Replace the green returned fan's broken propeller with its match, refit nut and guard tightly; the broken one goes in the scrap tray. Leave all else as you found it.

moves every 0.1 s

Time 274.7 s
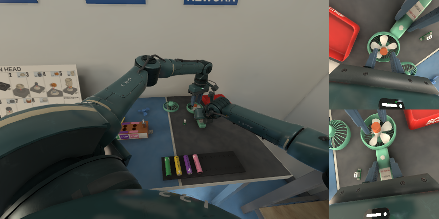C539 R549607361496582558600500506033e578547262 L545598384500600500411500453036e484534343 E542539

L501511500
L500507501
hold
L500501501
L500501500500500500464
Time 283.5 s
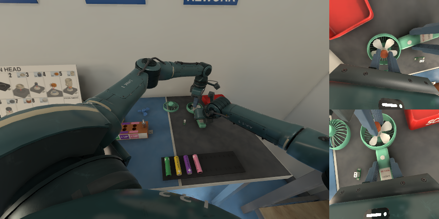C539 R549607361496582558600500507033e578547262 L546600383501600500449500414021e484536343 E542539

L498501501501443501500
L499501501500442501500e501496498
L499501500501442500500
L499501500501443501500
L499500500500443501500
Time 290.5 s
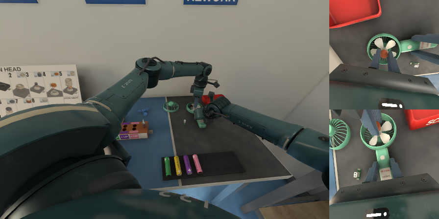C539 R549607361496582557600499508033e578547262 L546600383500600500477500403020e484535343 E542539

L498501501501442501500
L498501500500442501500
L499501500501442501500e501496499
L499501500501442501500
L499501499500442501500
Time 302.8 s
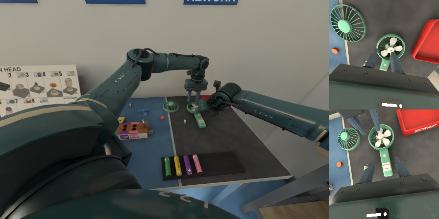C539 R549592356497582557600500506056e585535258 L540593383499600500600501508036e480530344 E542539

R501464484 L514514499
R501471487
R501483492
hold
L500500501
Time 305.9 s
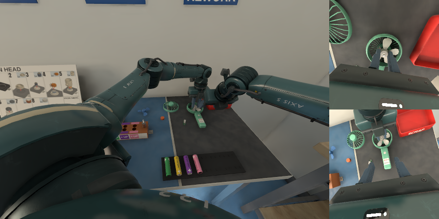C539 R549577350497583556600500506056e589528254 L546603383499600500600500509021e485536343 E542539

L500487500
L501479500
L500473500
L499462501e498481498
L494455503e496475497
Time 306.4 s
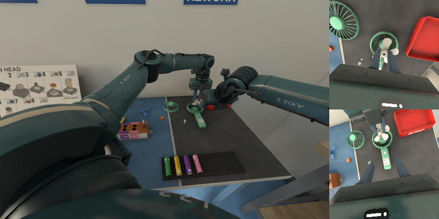C539 R549577350497583556600500506056e589527254 L546588384500600500600500509021e484530342 E542539

L481460510
L467473516
L461487519
L465496516
R500500500 L479500510
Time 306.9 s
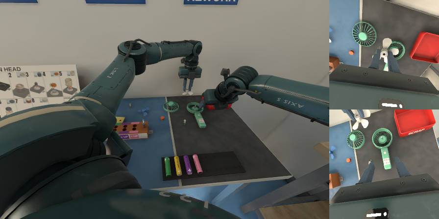C539 R549577350497583556600500506056e589527254 L530578391500600500600500509021e473524344 E542539

hold
L500500500
hold
hold
L500500500 B504496500
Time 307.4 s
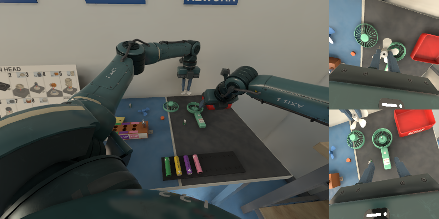C539 R549577350497583556600500506056e589527254 L529578391500600500600500509021e472524344 E542539

B511490500
B520483500
B527477500
B534471500
B538467500
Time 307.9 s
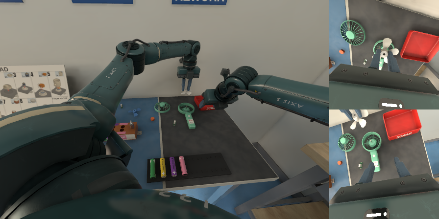C539 R549577350497583556600500506056e586527254 L529578391500600500600500508021e469524344 E542539

B541465499
B542465499
B541466500
B538468500
B534471500
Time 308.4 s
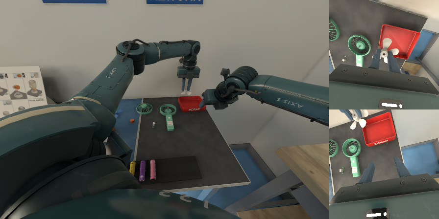C539 R549577350496583556600500506056e586527254 L529578391500600500600500509021e469524344 E542539

B528476500
B521482500
B513489500
hold
hold
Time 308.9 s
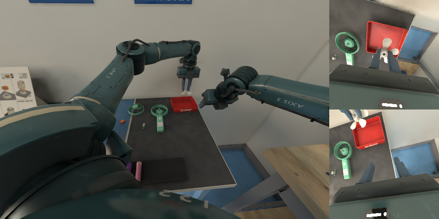C539 R549577350496583556600500506056e588527254 L529578391499600500600501509021e472524344 E542539

hold
hold
hold
hold
hold
L501515501
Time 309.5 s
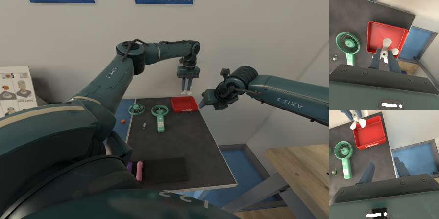C539 R549577350497583556600500506056e589527254 L529578391500600500600500509021e472524344 E542539

L501532501
L501545502
L501548502
L501544501
L501535500e503513500
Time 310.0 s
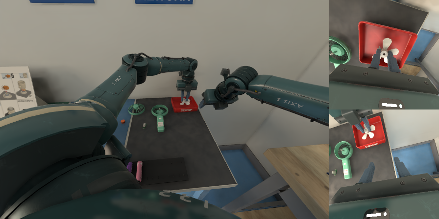C539 R549577350497583556600500506056e588527254 L530599392499600500600501509021e473534346 E542539

L500523499
L500513499500500499515
L499506500
hold
hold
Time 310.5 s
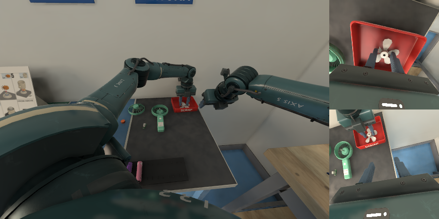C539 R549577350497583556600500506056e589527254 L530606392500600500600500509036e473537346 E542539

hold
hold
L501483500
L500465500
L498451500
L492449500
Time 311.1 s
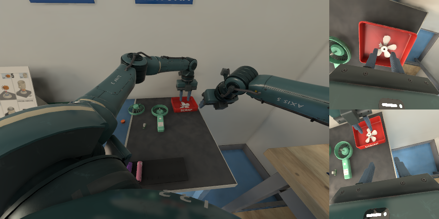C539 R549577350497583556600500506056e588527254 L530594392501600500600499509036e471532346 E542539

L477458501e477477499
L461471501
L449485500
L445495500
L443500500
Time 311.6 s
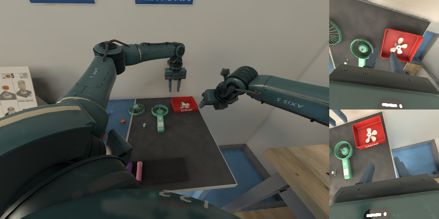C539 R549577350496583556600500506056e589528254 L510581392501600500600499509036e451525345 E542539

L444500500
L444500500500500501500
L444499500e458505487
L443499500
L444499500
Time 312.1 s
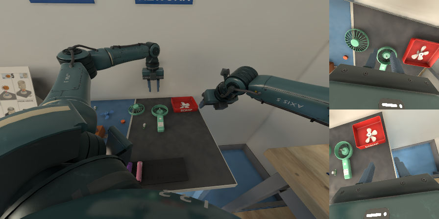C539 R549577350496583556600500506056e589528254 L480581392500600501600500508036e428528339 E542539

L444500500
L444500500
L443500499
L444499499
L444499500
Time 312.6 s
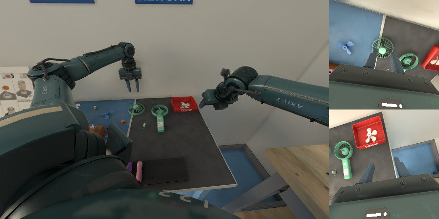C539 R549577350496583556600500506056e589528254 L451581392501600501600499508036e411536329 E542539

L443500500
L443500500
L444500499499500501500
L444499500
L445499500
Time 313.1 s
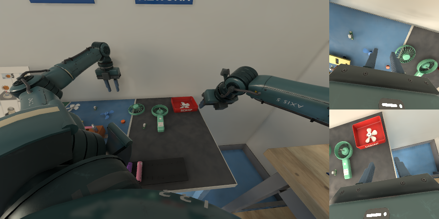C539 R549577350496583556600500506056e589528254 L421581392500600500600500508036e402543322 E542539

L451500499e495508493
L459500499e497507496
L476500500
hold
hold
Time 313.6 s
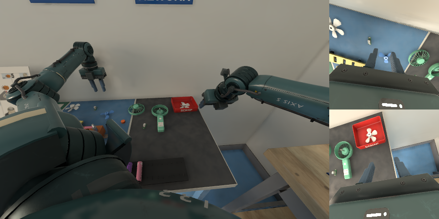C539 R549577350497583556600500506056e589528254 L404581391500600500600500508036e401545319 E542539

hold
hold
B499501500
B496504500
B489510500
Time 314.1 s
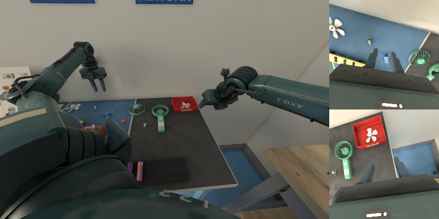C539 R549578350496583556600500506056e589528254 L405581392500600500600500508036e401545320 E542539

B481517500
B473523500
B468528499
B464532499
B461535499
